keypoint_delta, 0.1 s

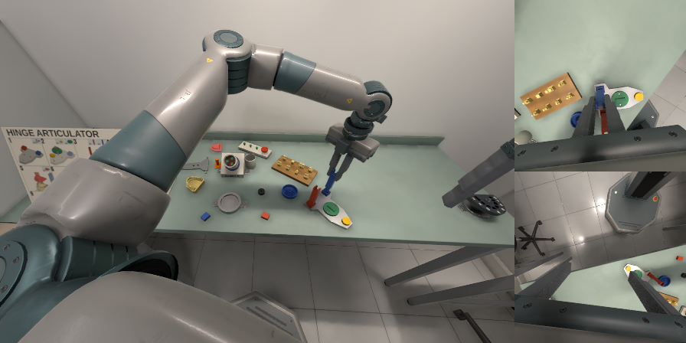R 418 265 148, 0 100 0, -90 0 43, 128. L 265 441 397, 0 100 0, 59 0 -81, 19. Base. Head 25 47. Camera 564, 0 73 68, 100 0 0

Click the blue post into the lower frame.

R500500500500500500500500500 L499506500490501515512501484 B500500500
